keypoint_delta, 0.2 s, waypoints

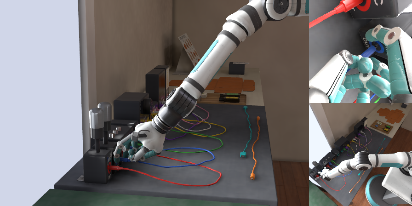R -80 484 1388, -62 76 18, 3 -20 98, 24, tips 0 14 124, 33 -19 148, 8 25 145, 15 -12 102, 22 8 79. Base. Camera 519, 0 21 98, 100 0 0

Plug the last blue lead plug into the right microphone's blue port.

R499500500500503490501499510t500513478i500500501m500500500r497494491l498499514 B500500500
